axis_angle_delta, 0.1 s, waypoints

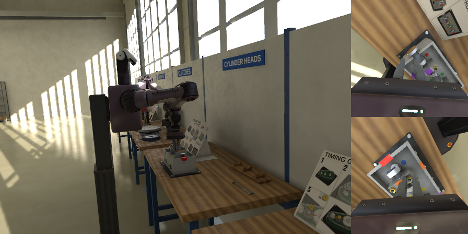R 350 -25 151, 0 0 -100, -85 52 0, 12. L 369 192 198, 0 1 -100, 69 -72 0, 22. Base. Camera -65 -1566 579, 26 96 -13, 96 -27 -6

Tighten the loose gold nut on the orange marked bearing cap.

right position: -0.1 -0.2 0.0; rotation: -0.03 -0.01 -1.00 15.4; gripper: 2.0
left position: 0.0 -0.1 0.0; rotation: 0.26 -0.02 -0.96 0.2
base: 0.0 0.0 0.0
